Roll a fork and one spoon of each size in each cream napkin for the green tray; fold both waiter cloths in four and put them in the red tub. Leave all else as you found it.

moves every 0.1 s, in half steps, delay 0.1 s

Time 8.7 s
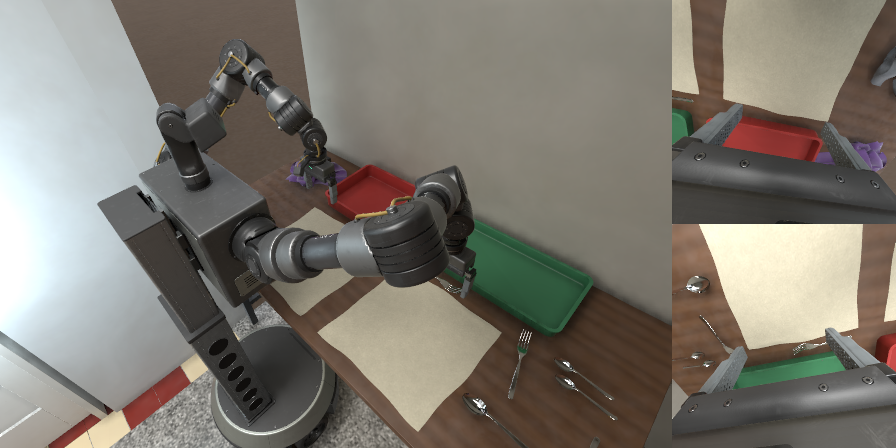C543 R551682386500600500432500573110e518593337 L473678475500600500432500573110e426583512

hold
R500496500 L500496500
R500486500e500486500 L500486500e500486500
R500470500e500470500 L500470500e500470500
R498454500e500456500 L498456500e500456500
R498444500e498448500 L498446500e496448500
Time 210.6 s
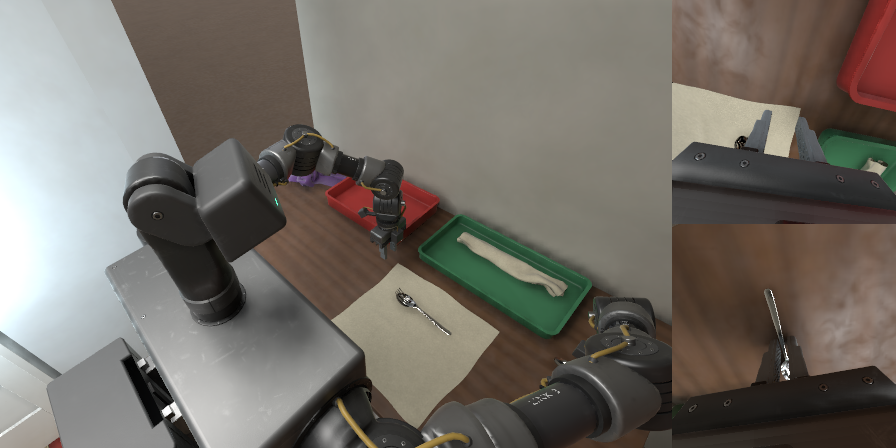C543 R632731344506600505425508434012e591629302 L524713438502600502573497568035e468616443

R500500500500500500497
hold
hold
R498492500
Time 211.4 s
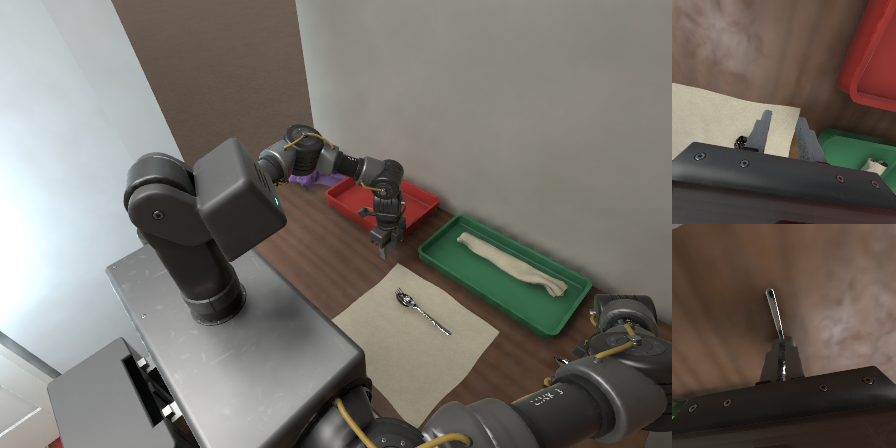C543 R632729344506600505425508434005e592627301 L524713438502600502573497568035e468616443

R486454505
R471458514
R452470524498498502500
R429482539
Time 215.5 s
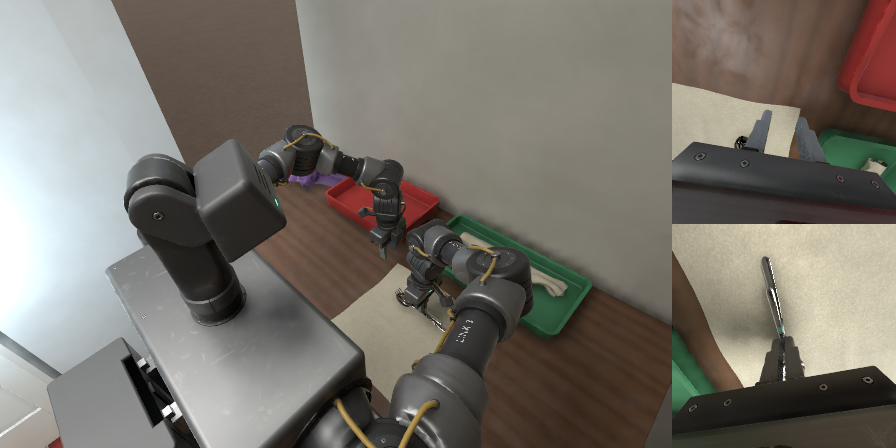C543 R543726395502600503427504431005e560628343 L524713438502600502573497568035e468616443

hold
R500500498500500500510
R500500498500500500506
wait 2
R498500500500500500503
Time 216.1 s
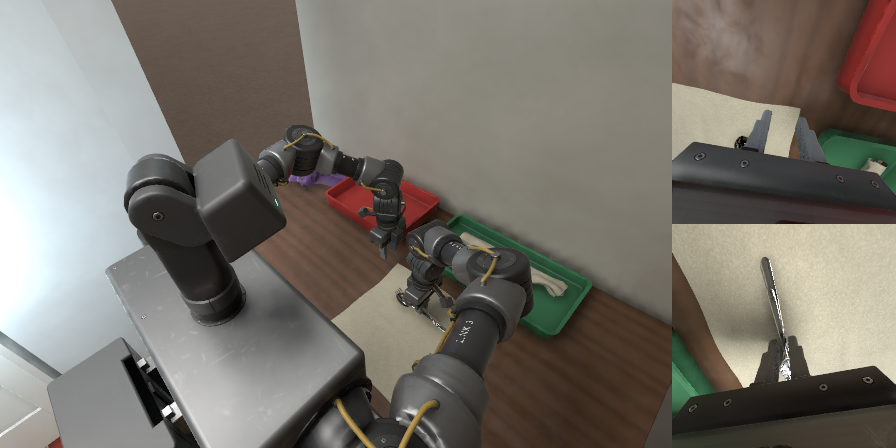C543 R543726395502600503427504431011e560628343 L524713438502600502573497568035e468616443

hold
R498500500500500500506
hold
R500498498
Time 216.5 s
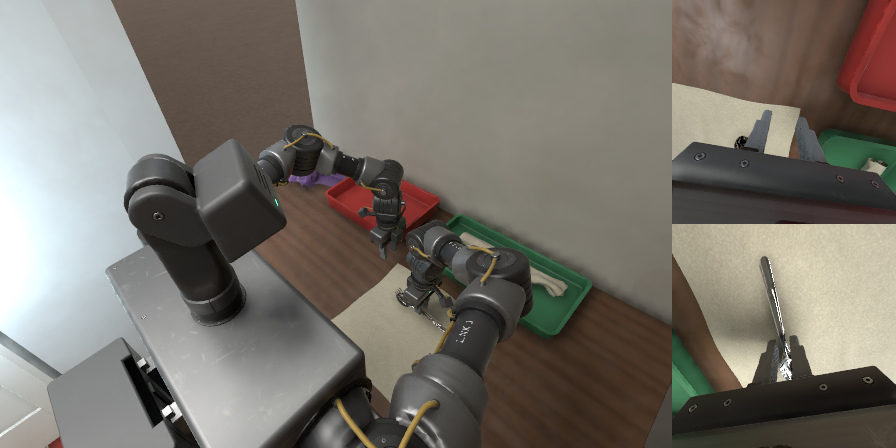C543 R543726395502600503427504431017e560628343 L524713438502600502573497568035e468616443

hold
R500496500
R502492500
R504486498498500500500
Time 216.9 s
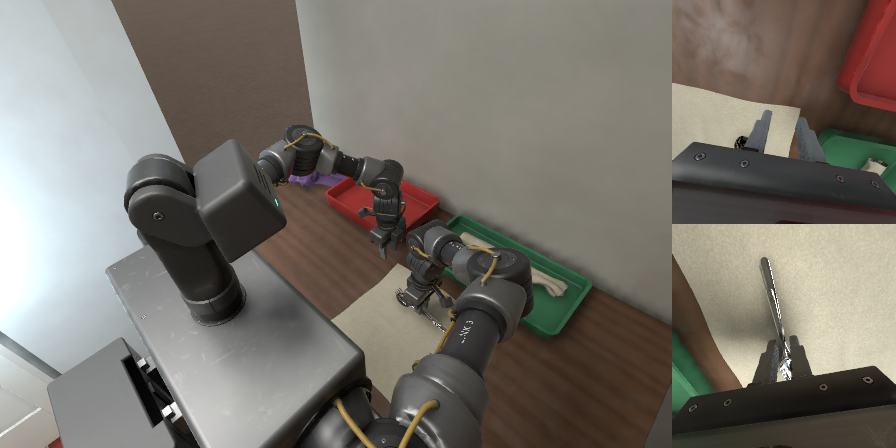C543 R543726395502600503427504431017e560628343 L524713438502600502573497568035e468616443

R510476495498502502500
R512470493496502502500
R514464495
R514464495496500502500
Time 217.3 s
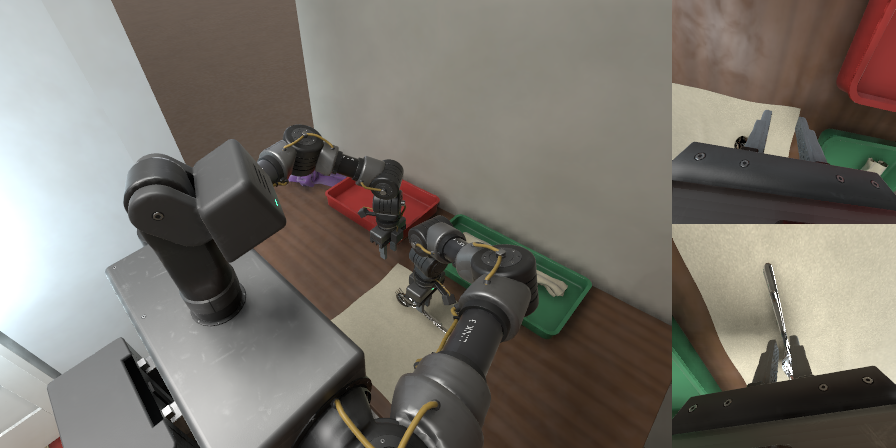C543 R544722394502600502427502432017e562625342 L524713438502600502573497568035e468616443

R512470495
R508478495498500502500
R504488498
hold
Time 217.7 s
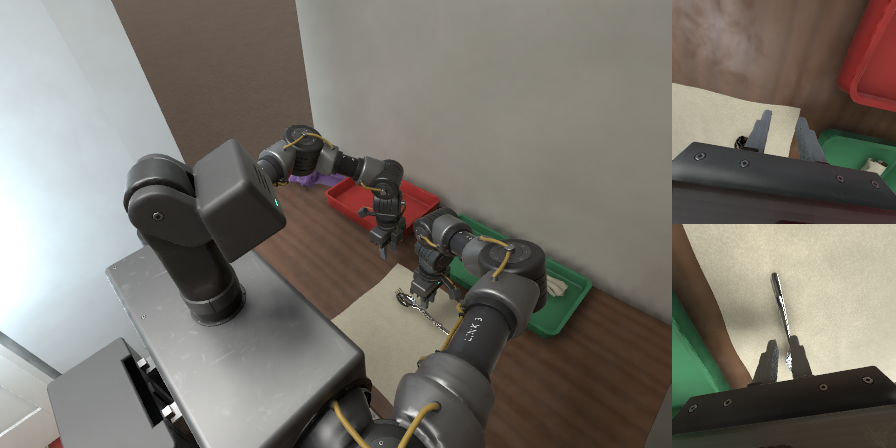C543 R546716393500600500427500432017e564622341 L524713438502600502573497568035e468616443

hold
hold
R508502497500500500503 L504502498500500500510
R520504495500500500507 L510504493500500500507
R539506489 L517510489
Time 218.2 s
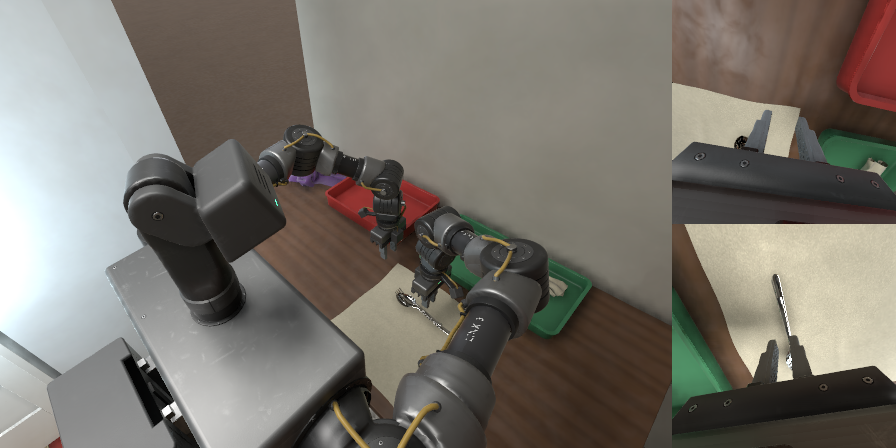C543 R547716393500600500427500432022e564621341 L524713438502600502573497568035e468616443

R553508486500500502503 L525514484500500500504
R565510485 L529516484498500502500
R569510485500500500504 L533516481498500502497
R571510483e521496482 L531516482
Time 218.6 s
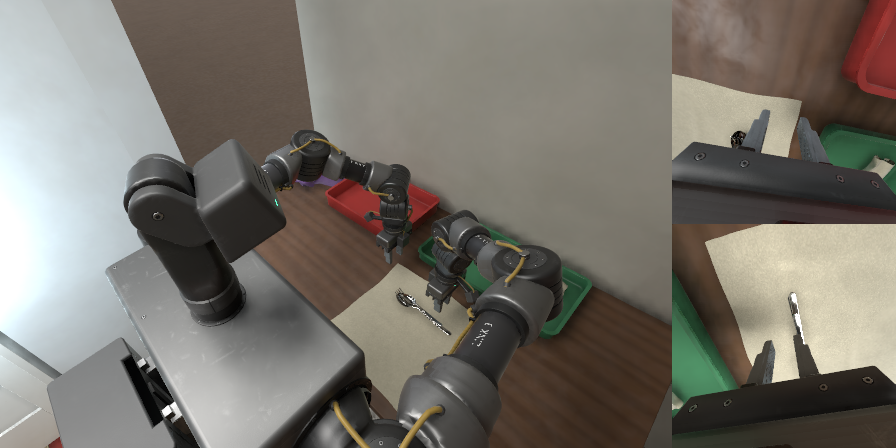C543 R557718391499600500427499432031e568622338 L529715436502600501573498568036e472618440

R571510483500498500503 L531518480
R571510483 L531518482500500500500
R567512483 L531518484498500502500
R559514486 L527518486
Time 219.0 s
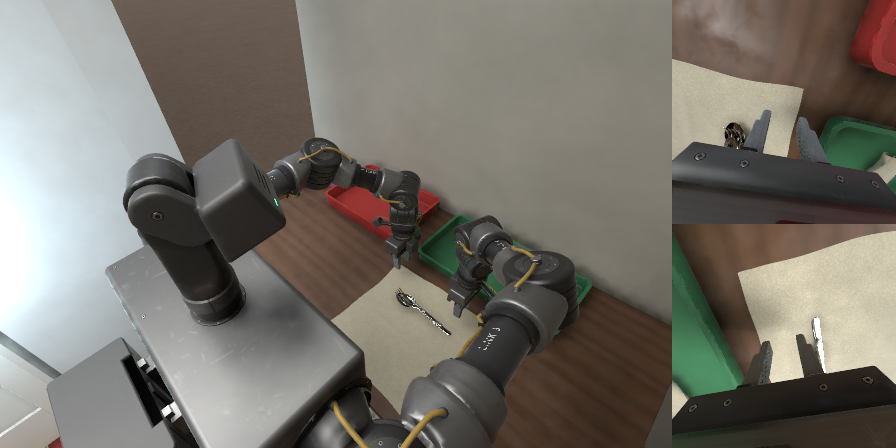C543 R570720388499600500427499431034e572621334 L534719432501600501573499568036e479621435

R545518491 L521520486500500500497
R528522494 L512524493500500500500
R512524497 L504528498
R504526500 L502528500
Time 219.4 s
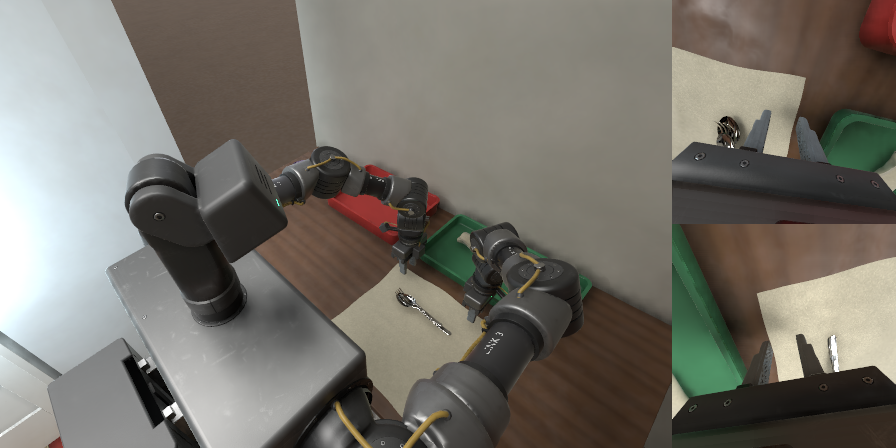C543 R578723386499600500427499431034e573624332 L538723430500600500573500568033e483625429

R500528500 L502528498
R500528500 L502528500
R500526500 L498526500
R500520500 L500520500
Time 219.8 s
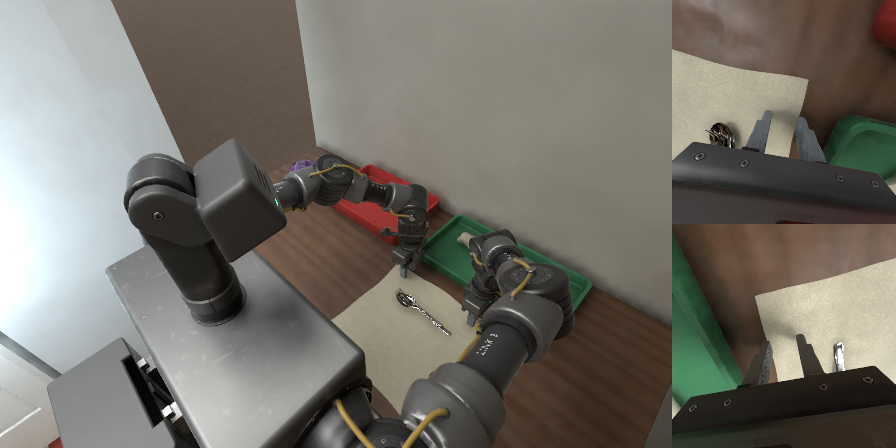C543 R579728386499600500427499431034e571628333 L538728430500600500573500568033e485629427

R498514500 L500514500
R500506500
hold
hold
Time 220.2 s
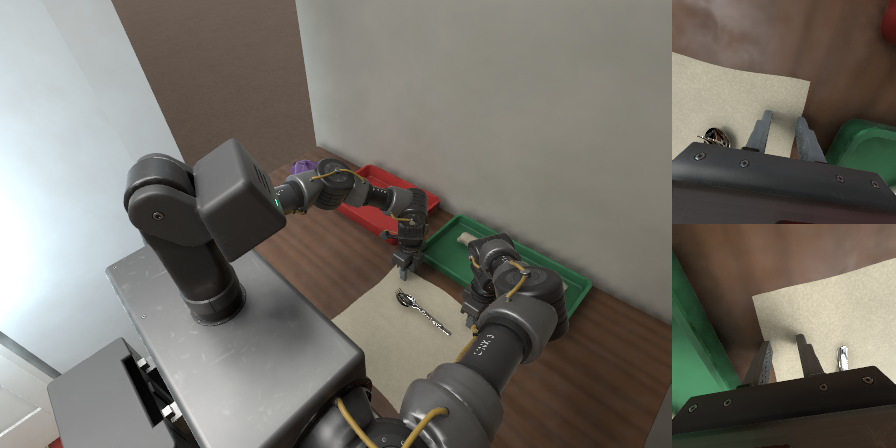C543 R579731386499600500427499431034e570630334 L538731430500600500573500568033e485631426

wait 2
R500500500 L500500500
R500502500 L500504500
R500506500 L500506500
R498508500 L498508498
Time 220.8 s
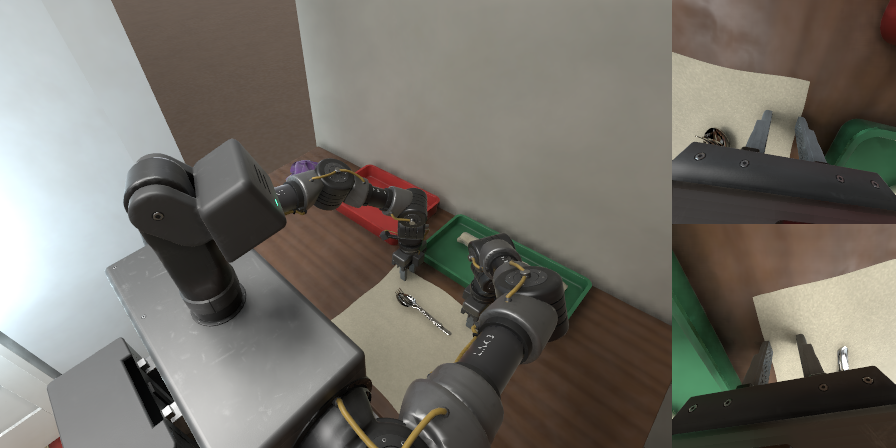C543 R579731386499600500427499431034e570630334 L538731430500600500573500568033e485631426

R498508500 L498506500
L500506500
L500508500
hold
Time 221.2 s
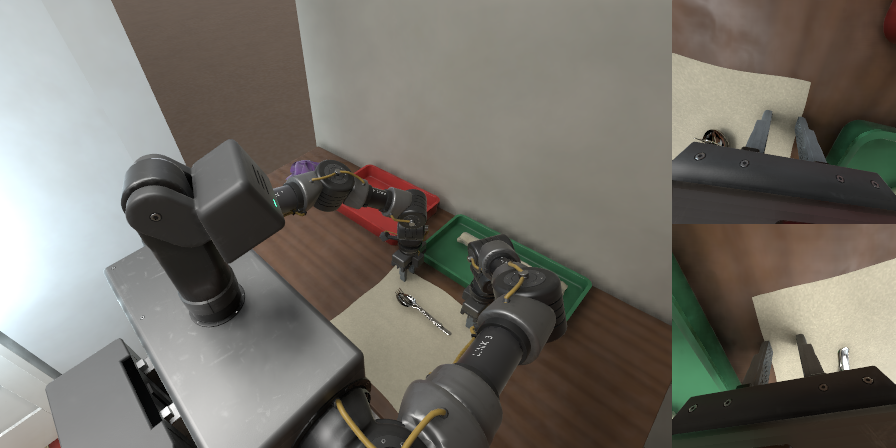C543 R579732386500600500427500431034e570631334 L538732430500600500573500568033e485632425

hold
R500508500
R498508498500500500493 L500506500500500500494
L498506498
R496506496498500502490 L496506498500500500490
R496506496498500502500 L496506496
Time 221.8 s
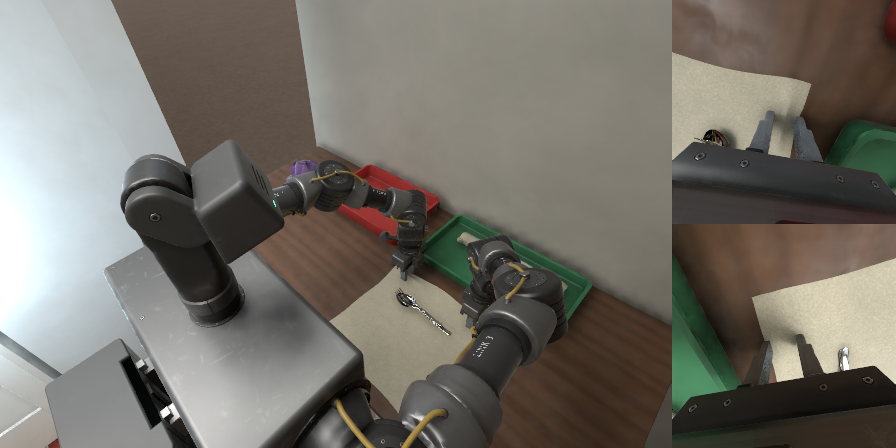C543 R578732386500600500427501431028e570631334 L538732430500600500573500568028e485632425

R496506494498500502493 L496508498500500500497
R494506494500500500500 L494506496
R494508494500500500495 L494506496500500500494
R496506494 L494506496
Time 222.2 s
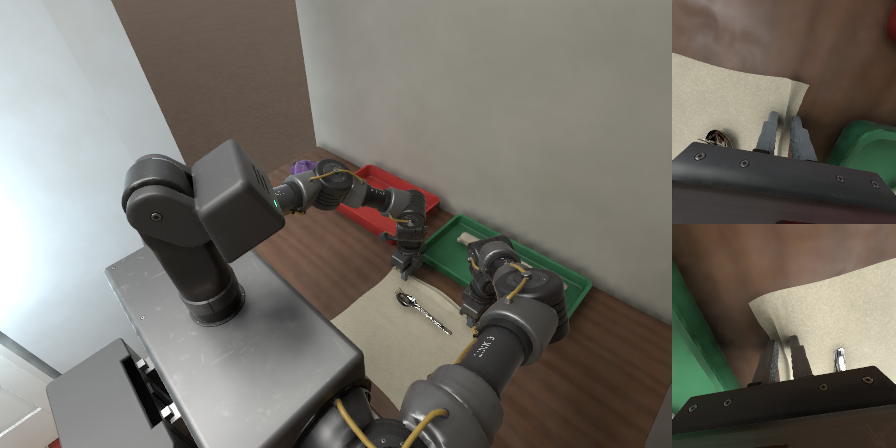C543 R578732385500600500427500431018e571630333 L538732429501600500573499568018e484632426

R496506494498500502496 L496506496500500502497
R496506494 L496508496
R494506494498500502497 L496508496500500500497
R493506492 L494506494
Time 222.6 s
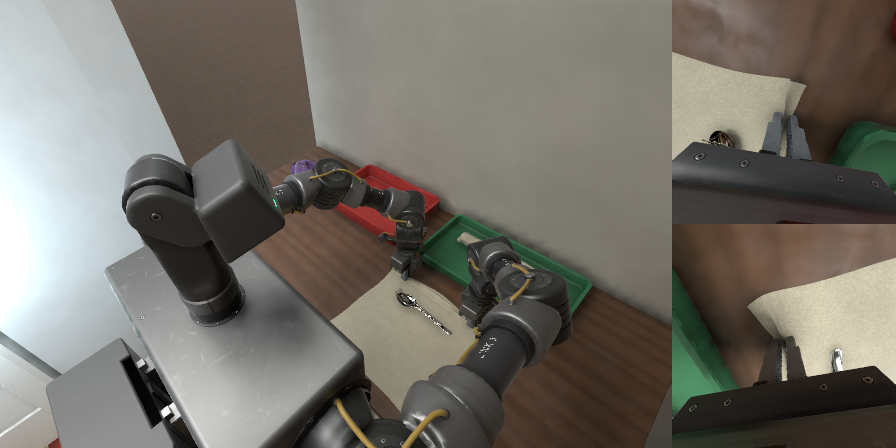C543 R577732385500600500427500431008e571630332 L537732429500600500573499568009e484632427

R494508494500500500500 L494506494
R496506494 L494506496498500502495
R496506494 L496508496
L496506496
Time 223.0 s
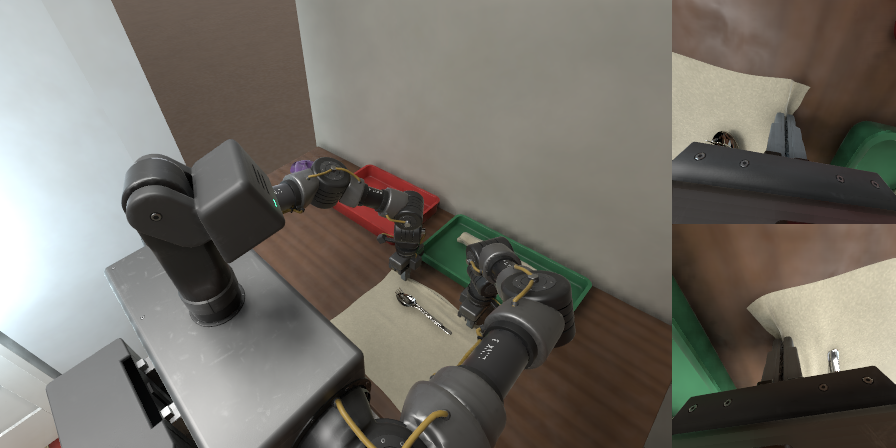C543 R576732384500600500427500431002e572630331 L536732428501600501573499568002e483631428

R498506496 L496506496500500500500
hold
L498508500
hold
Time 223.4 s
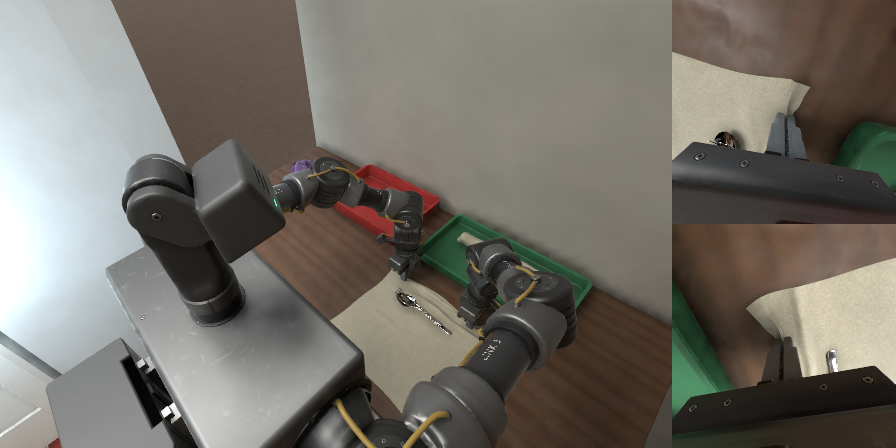C543 R576732383500600500427500431002e573630331 L536732427501600500573499568002e483631428

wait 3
R498504498 L498504498
R498500496500500500500 L496498498500500500500
R498490496502500498500 L494490496502500498500
R496482494502500496500 L494480494504500498500
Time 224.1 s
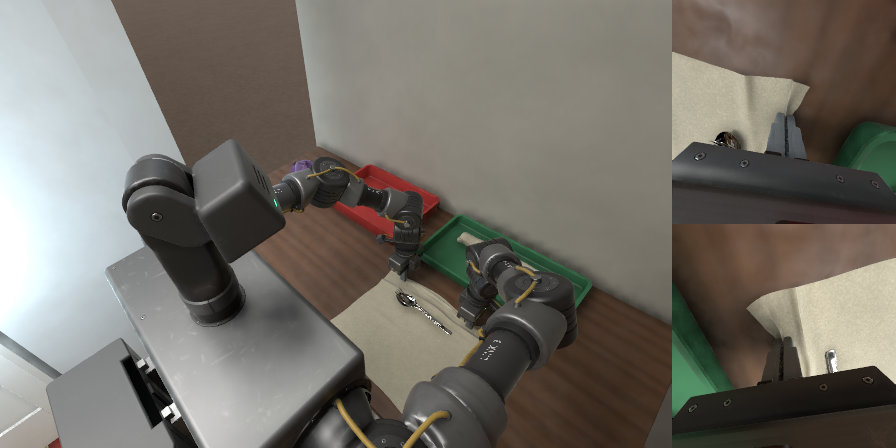C543 R576732383500600500427500431002e573630331 L535732427501600500573499568002e482631429

R494474494504500496500 L491472493506500496500
R491472493506500496500 L489472491506500496500
R491474491506500494500 L487474489506498494500
R489478487507500491500 L487478489508498493500
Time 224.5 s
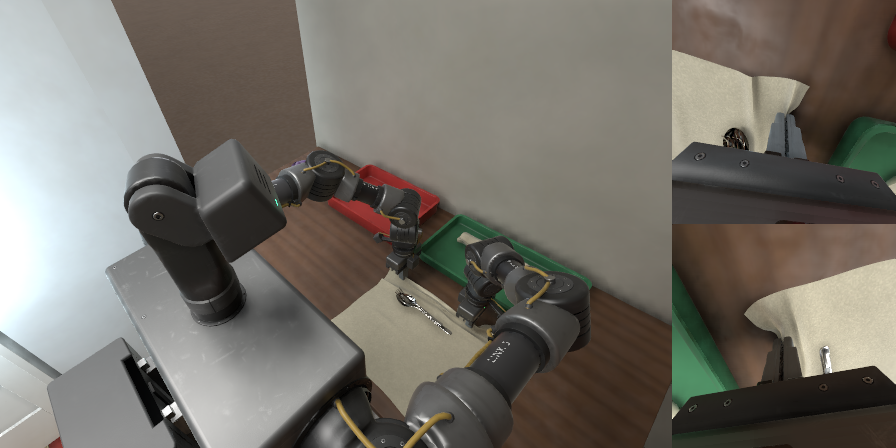C543 R575727382503600503427504431002e576627328 L534727426503600503573495568002e479628433

R485480485507500491500 L485480485507500491500
R483480483509500491500 L483482483509500491500
R481482481509500489500 L481482481509500491500
R481486481509500489500 L481486481509500491500
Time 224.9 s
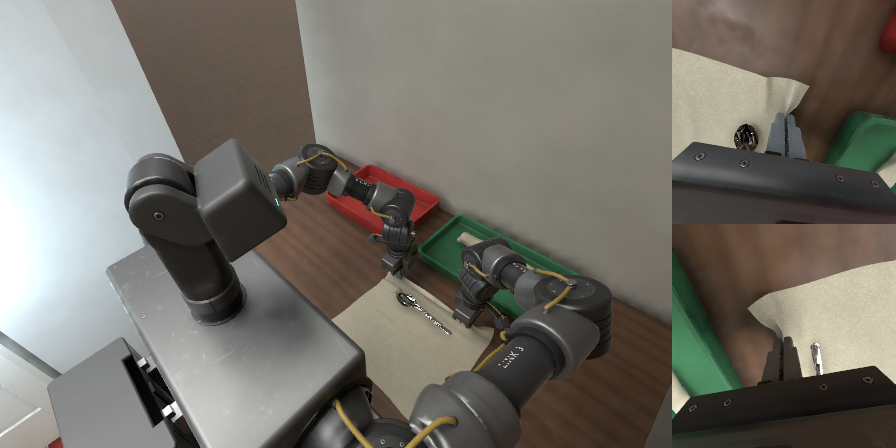C543 R573724380508599507428510432002e580624323 L532724424508599507572489568002e475626437

R481490481509500489500 L481490481509500489500
R481494481509500491500 L479494482509500489500
R478496480509500489500 L476496480509500489500
R476498478509500489500 L476498478511500489500
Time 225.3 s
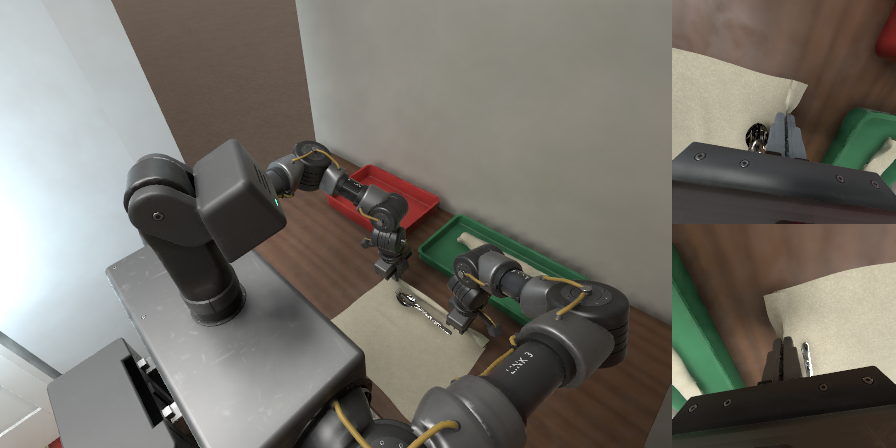C543 R569721376515598514429521433002e583623320 L528721420515598514571479567002e472625439

R476500478511500489500 L476500478511500489500
R476502478511500489500 L478502478511500489500
R478504478511500489500e498506500 L478504480511500489500e502506498
R478506480511500487500 L478506480511500489500
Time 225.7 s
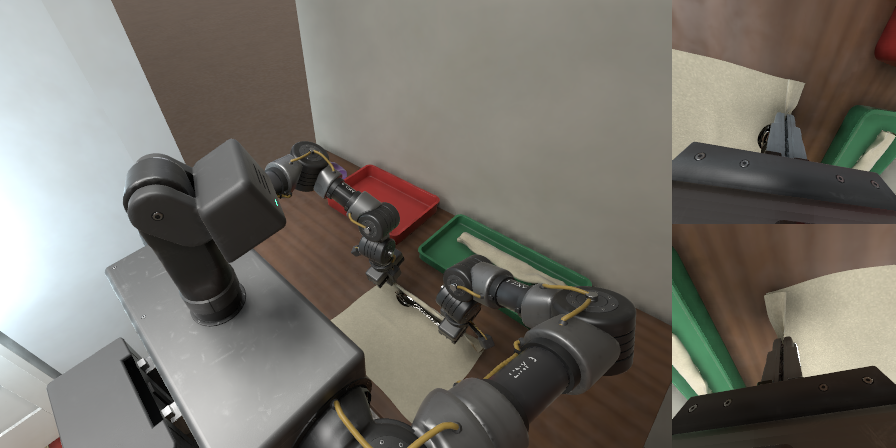C543 R564721372522595521430530435002e584624318 L523721416522595521569470566002e470627440

R478506480511500487500 L478508480511502487500
R476510480511500487500 L478508480511502487500
R478510480511500487500 L478510480513500487500
R478512480511500487500 L478512480513500489500
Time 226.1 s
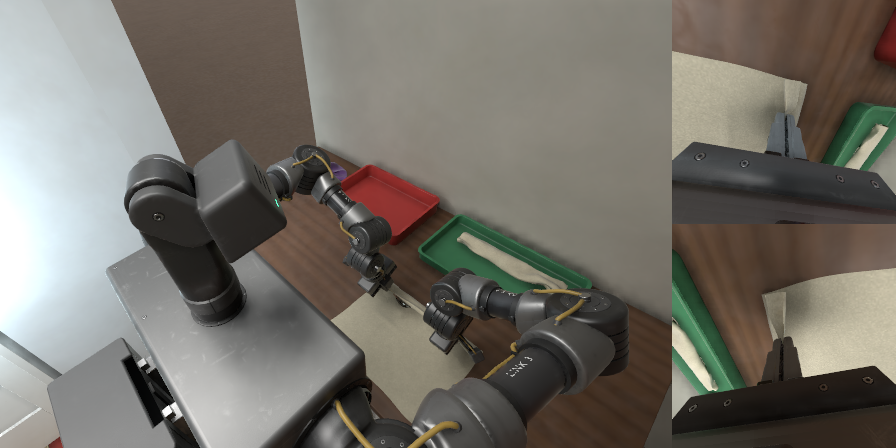C543 R561722369529592527433539437002e583626319 L520722413528592527567461563002e471629439

R481514481511500489500 L478514480511500489500
R481516481509500489500 L481516481511500489500
R481516483509500489500 L481516483509500489500
R481516483509500489500 L483518483509500491500e528518470
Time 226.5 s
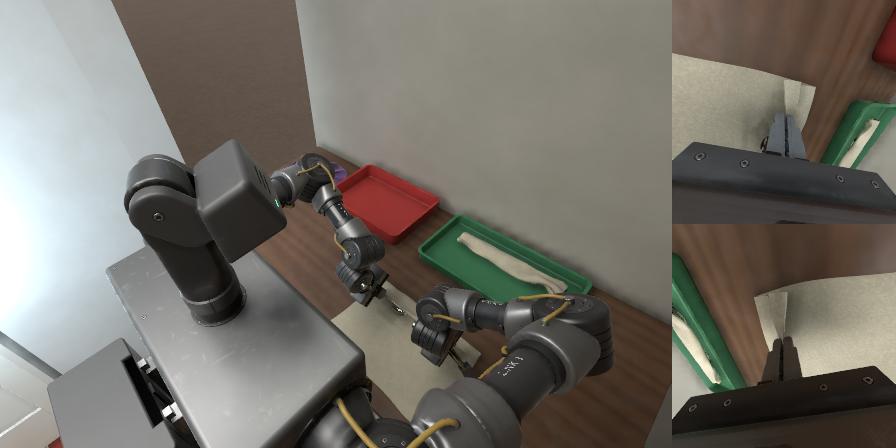C543 R557724365536587533436549440002e580631321 L516724409536587534564451560002e473634436

R483518481507500491500 L483518483510500493500e536512467
R485518483506500494500 L485518483508500493500e537508463
R489514487504500494500 L487514487506498496500e526512474
R491510493504500496500 L491510493504498496500e517510483
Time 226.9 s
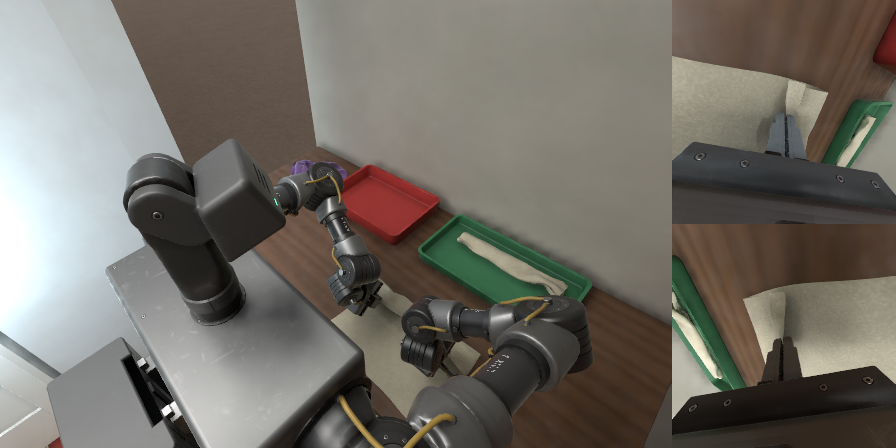C543 R553728362541583538440556443002e576637324 L512728405541583539560444556002e478637430

Le505510492
hold
R500500500
hold
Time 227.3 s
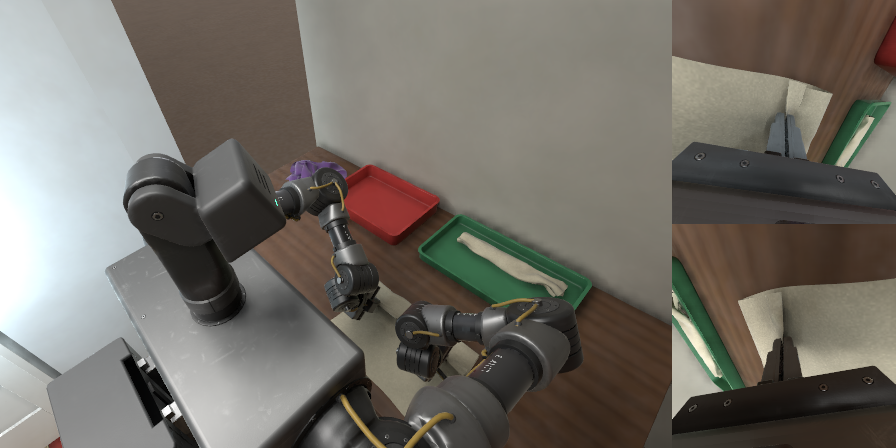C543 R552729361542581540441558444002e575639325 L511729404542581540559442556002e480639428

hold
R500500500500500500507 L498498500500502500510
R500498500500500500510
R502496500 L500496502e506488498
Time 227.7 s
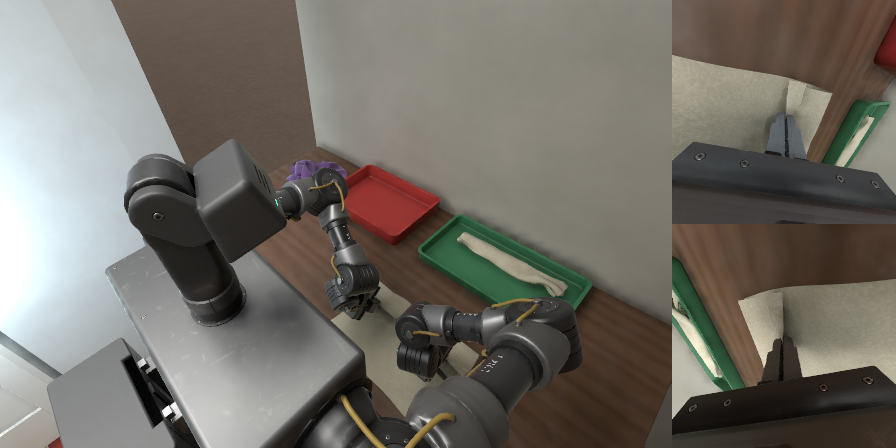C543 R552729361542581540441558444003e575639325 L511729404542581540559442556002e480639428

R502496500502500500500 L500496502e512484493
R502496500 L502494500
R500496500502500498503 L500494498500500500503
R498494500e493490517
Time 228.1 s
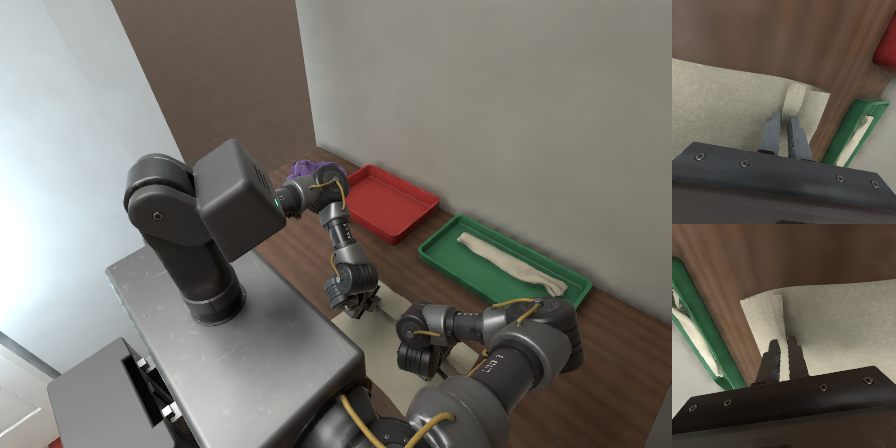C543 R552729361542581540441559445012e575639325 L511729405542581540559442555012e481636428

R498494500498500500500e493482517 L498494500500500500503
R496488498496500504500e497470516 L496490496496500502500e504482502
R493484492494500506507e501466512 L493482492494500504504e508470503
R491478491493500509500 L491478491493500509500e507464508
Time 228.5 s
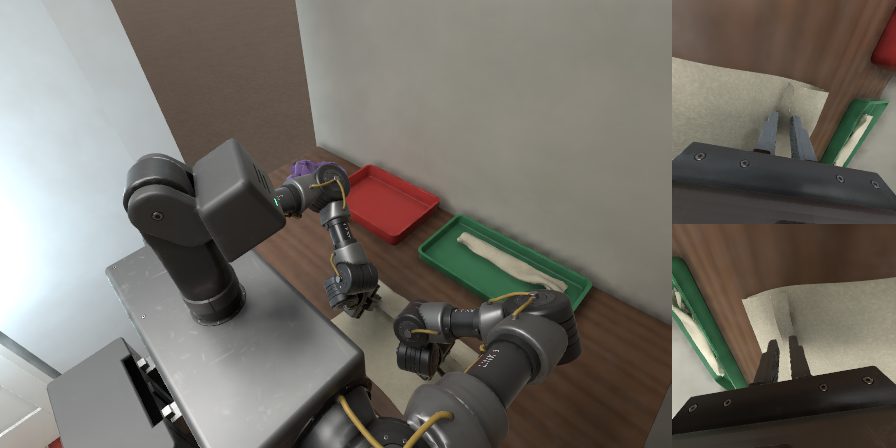C543 R552727361542581540441558444015e574636327 L511727404542582540560442556018e482635428

R489476493489500511510 L491476491491500513510e499464514
R492476505485500515500 L504476494485500517500e484460527
R496476520481500519510 L518476497481500519510
R499478536478500524500 L534478497478500524500
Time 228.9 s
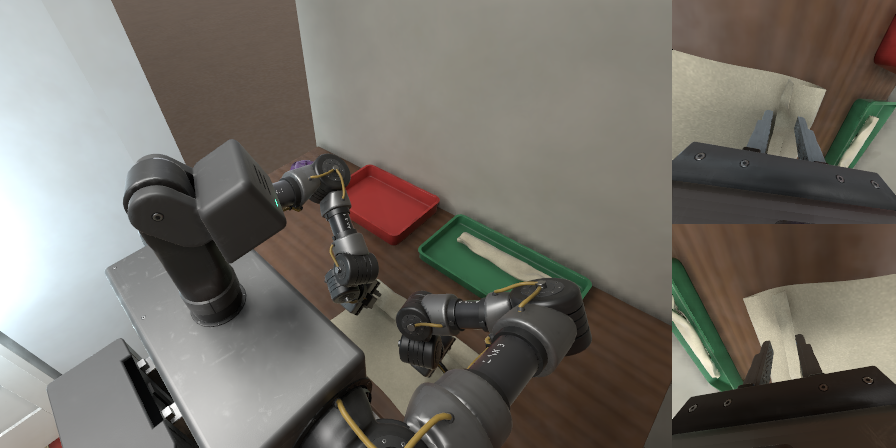C543 R550723359537586534437550441032e576630328 L510723403536587535564450559032e482628430

R499478546474500528510 L544480499476500526510
R500480550474500528500 L548480498472500528500
R500478552474500528510 L548478498472500528510
R500478552474500528500 L548478500472500528500
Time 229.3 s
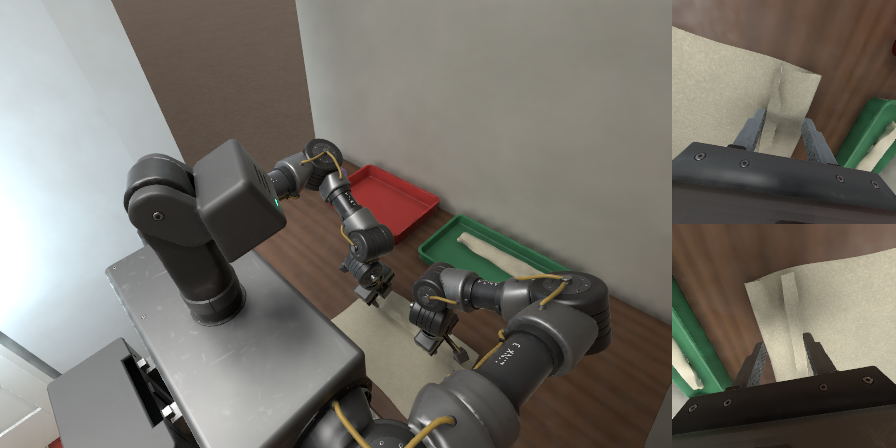C543 R550719367522595520430530435052e579623325 L517719402521595521570470565052e479621435

R500478550474500528500 L548478500474500526500
R499482542478500524500 L540482499478500522500
R498488530483500519500 L530486498483500517500
R499494516 L516494499
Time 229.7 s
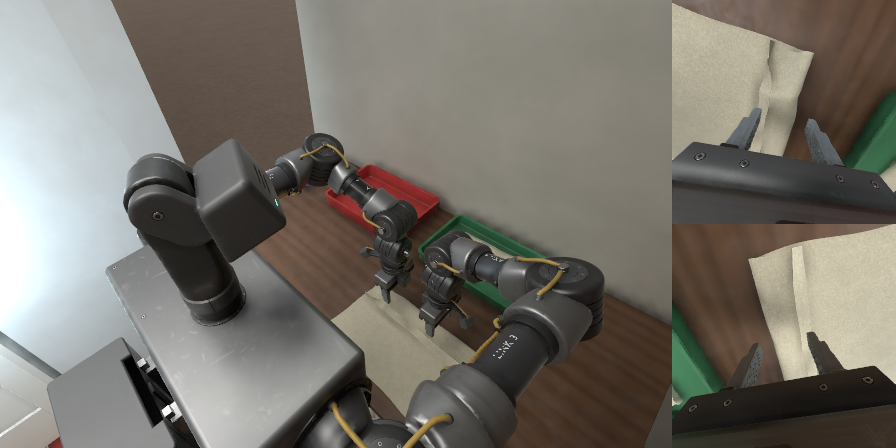C543 R550715377505600504427506432062e577619329 L526715402504600504573494568062e481618433

R498496506 L506496500496500504500
hold
hold
hold
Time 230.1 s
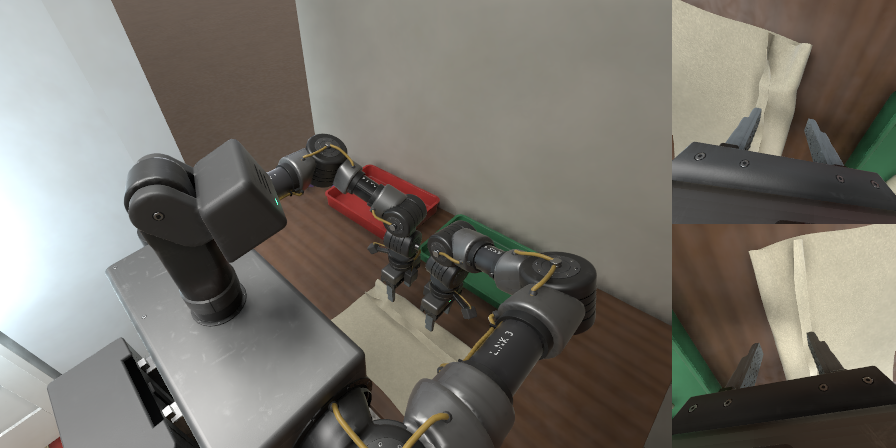C543 R550714379500600500427500431062e575619331 L528714402500600500573500568062e483617431

R500506500 L500506500
R500512500 L500512500
R500520500 L500520498
R500524500 L500524498
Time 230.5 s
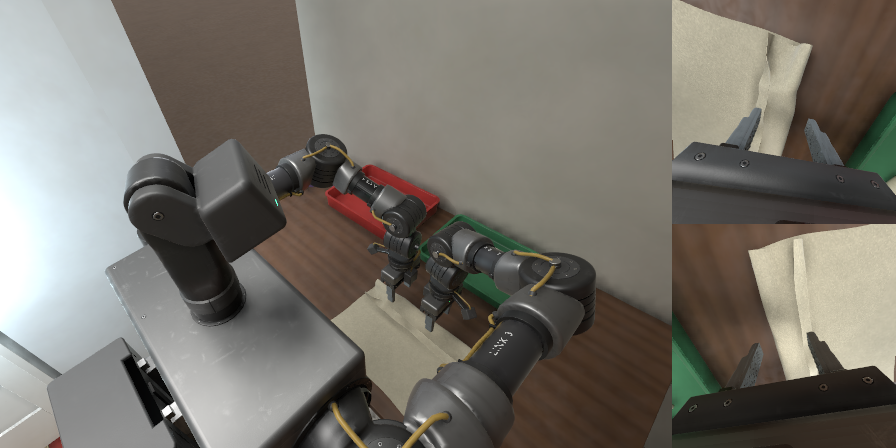C543 R550715379500600500427500431062e575619331 L528715402500600500573500568062e483618431

R500528500 L500528500
R500528498e494514504 L500528502e502514496
R500530500 L500528500e504514494
R500528500 L500528500e500516496
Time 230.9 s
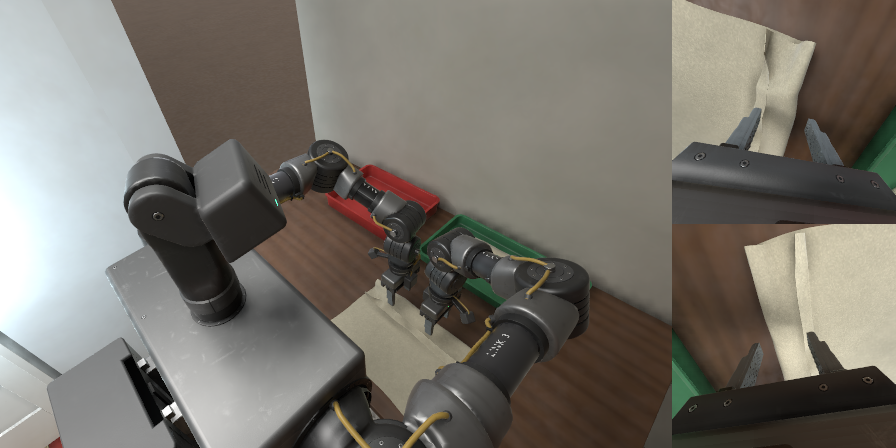C543 R550720379500600500427500432062e575623331 L528720402500600500573500568062e483621430

R500528500 L500528498e502520494
R500528500500502500500 L500530500e502520494
R500528500 L500528500
R500528500 L500528500
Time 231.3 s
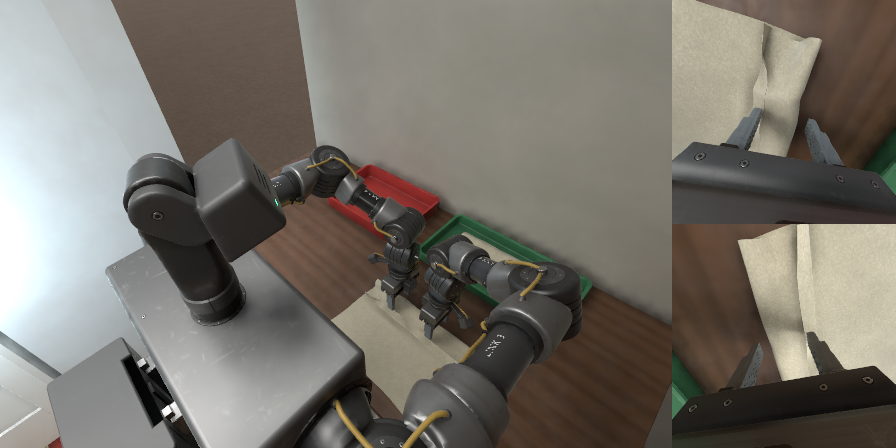C543 R550726379500600500427500432062e573626332 L528726402500600500573500568062e484624429

R500522500 L500522500500500498500
R498518500 L500518500
hold
R500504500
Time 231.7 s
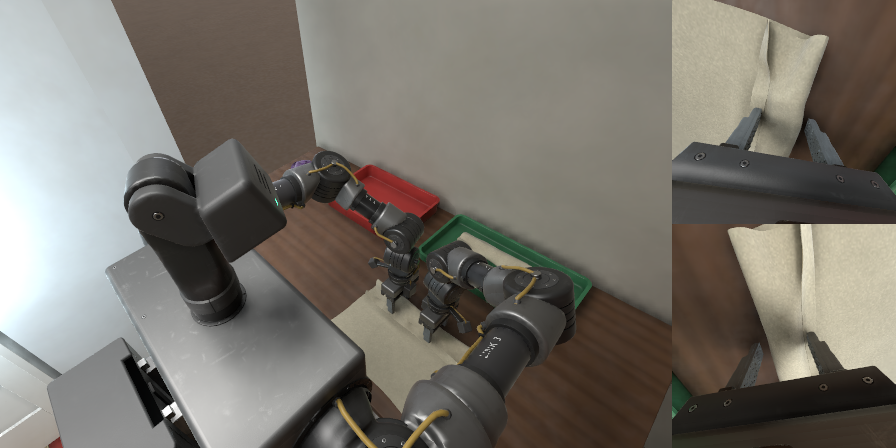C543 R550730379500600500427500432062e572629332 L528730402500600500573500568062e483628429

hold
hold
R500500500500500500497 L500504500500500500497
hold
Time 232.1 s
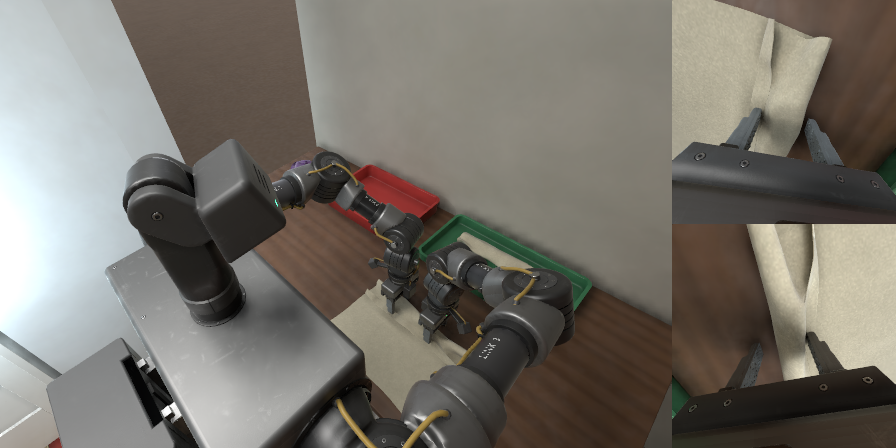C543 R550731379500600500427500432062e572629332 L528730402500600500573500568062e483628429

hold
R502500500500500500497 L500504500500500500497
hold
R502500502500500502497 L500504502502500498497
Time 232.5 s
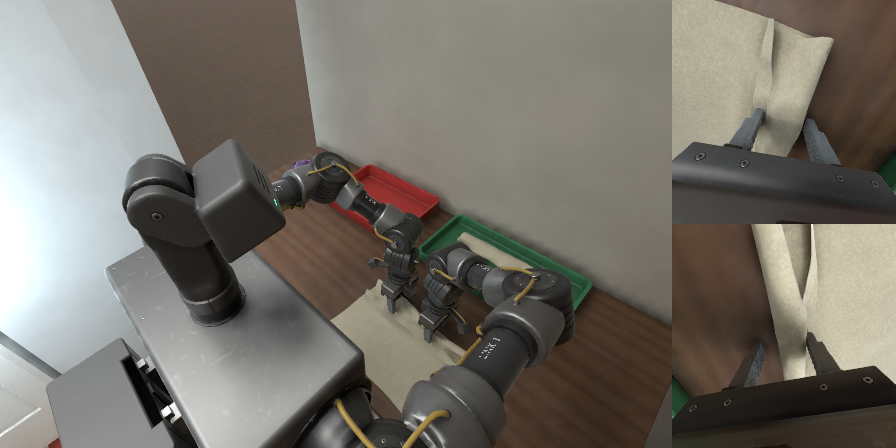C543 R550731379500600500427500432057e572629332 L528730402500600499573501568057e484628428

hold
R500500502500500500497 L500504502502500498497
R500500500 L502506502500500500500
R500500500500498500497 L502506502500500500497
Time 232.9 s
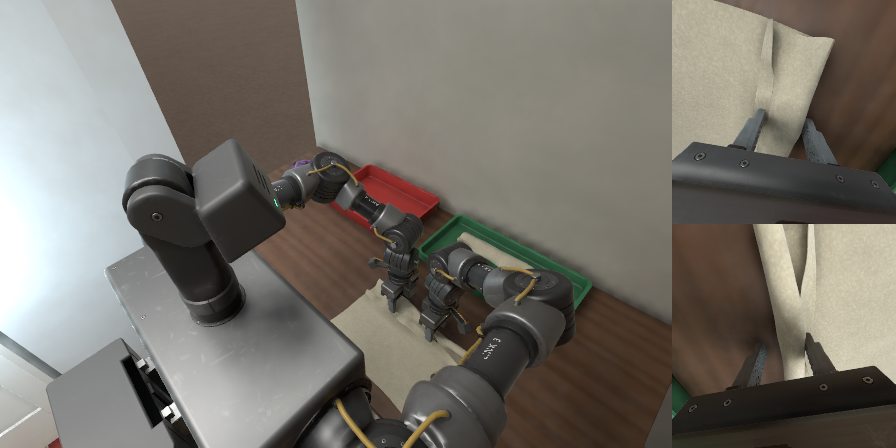C543 R550731379500600500427500432051e572629332 L528730402500600500573500568052e483628429

hold
R502500500500500500497 L500504500502500500497
hold
L500504500500500498497
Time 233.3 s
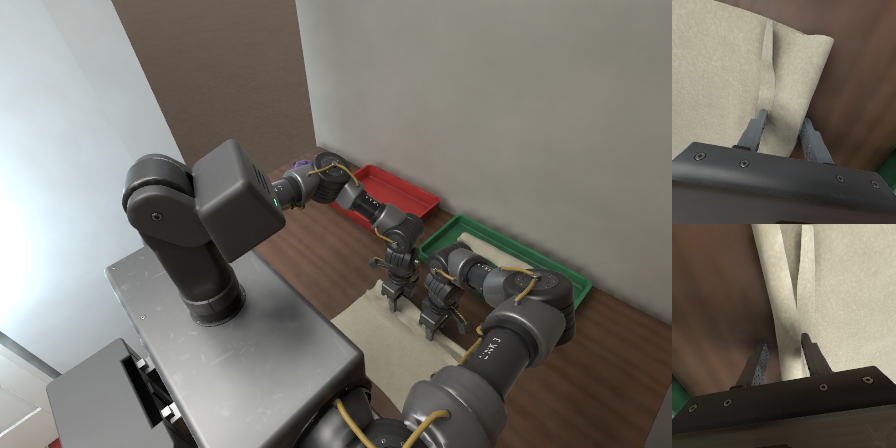C543 R550731379500600500427500432045e572629332 L528730402500600500573500568046e484628428

hold
hold
hold
R500500502500500500497 L500506500502498500497
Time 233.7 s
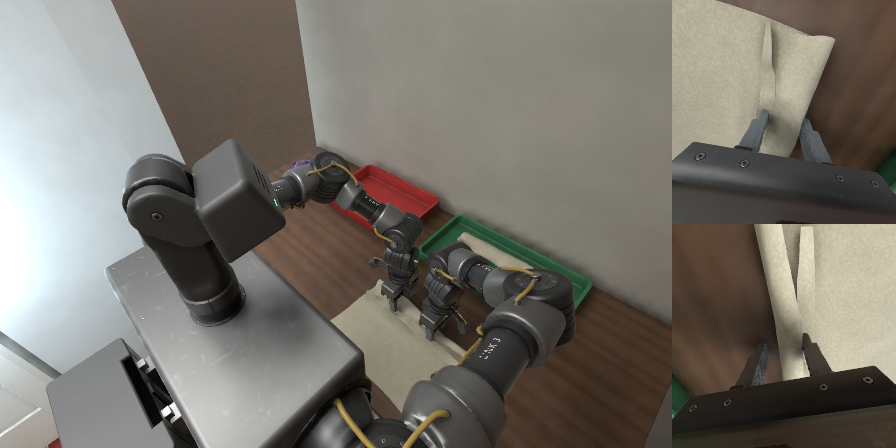C543 R550731379500600500427500432045e572629332 L528730402500600499573500568043e483628429

hold
L500506502502500500497
hold
R500500502498500500497 L500506502500500500497
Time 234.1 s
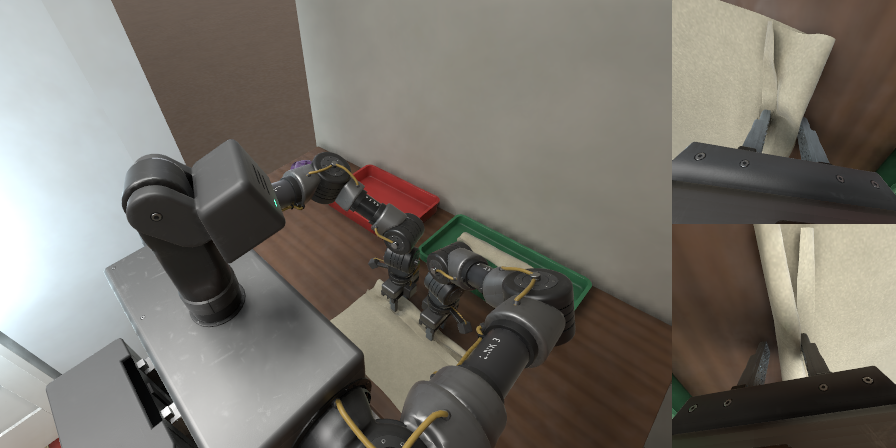C543 R550731379500600500427500432042e572629332 L528730402500600500573500568038e484628428

L500506502
R502500502500500500497 L502506502500500498497
hold
R502502500500500500497 L500506502
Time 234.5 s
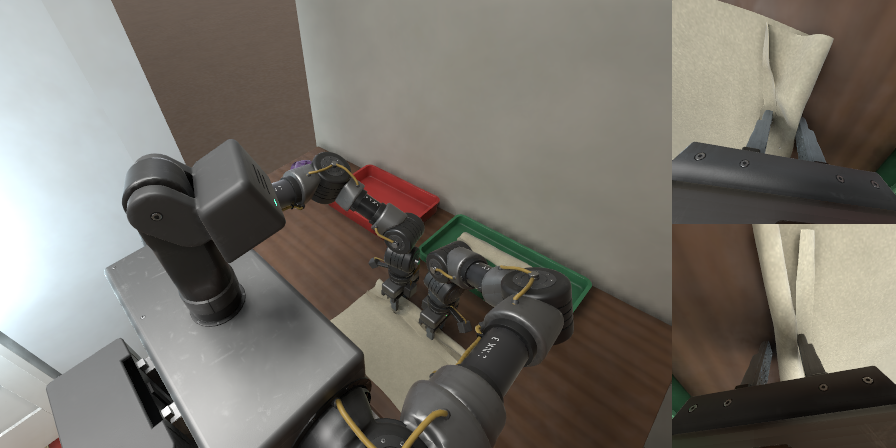C543 R550730379500600500427500432036e572629332 L528730402500600499573500568032e484628428

hold
R500502500500500500497 L500506502502500500497
hold
R500500502500500500497 L500508500500500500497
